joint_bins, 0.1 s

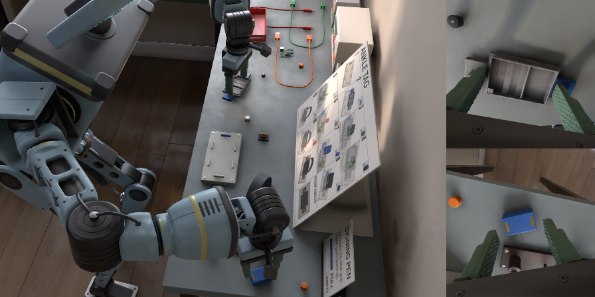R joints 128 51 -102 81 96 -85 -89, 585 -368 57, 0 1 -100, -88 -48 0, 58. L joints 121 61 -97 126 86 -85 48, 417 267 21, 0 1 -100, -28 -96 0, 87. Torso joints 353. Base. Camera 616 -924 1054, -13 66 -74, 98 20 0

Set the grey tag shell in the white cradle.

128 128 128 128 128 128 128 134 128 128 128 128 128 128 128 151 128 128 128 128
